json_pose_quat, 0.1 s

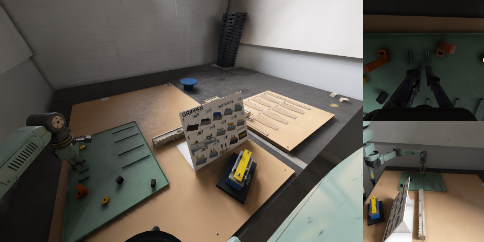R 745 177 64, 0 0 -100, 100 2 0, 11. Base. Camera 230 -44 575, 67 -41 -62, -52 -86 0
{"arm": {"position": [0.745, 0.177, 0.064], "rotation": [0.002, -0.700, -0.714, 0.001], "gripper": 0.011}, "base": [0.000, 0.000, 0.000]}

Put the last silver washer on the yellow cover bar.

{"arm": {"position": [0.717, 0.143, 0.082], "rotation": [0.001, -0.697, -0.717, 0.002], "gripper": 0.008}}
